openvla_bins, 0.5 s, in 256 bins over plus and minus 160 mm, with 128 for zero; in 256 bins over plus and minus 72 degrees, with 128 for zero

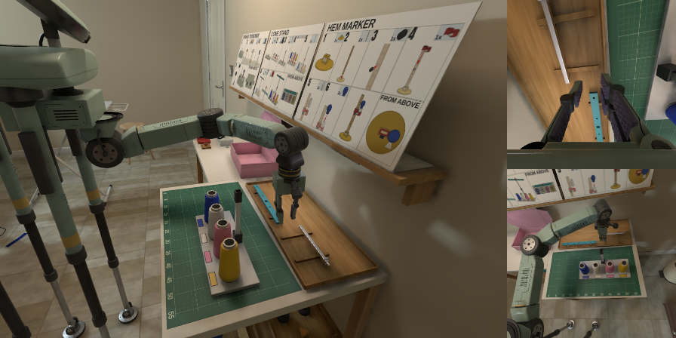R 103 141 776, 1 87 49, -99 9 -14, 30. Base. Camera 549, 4 -90 -43

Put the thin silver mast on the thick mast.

161 155 108 145 118 121 64 128 128 128
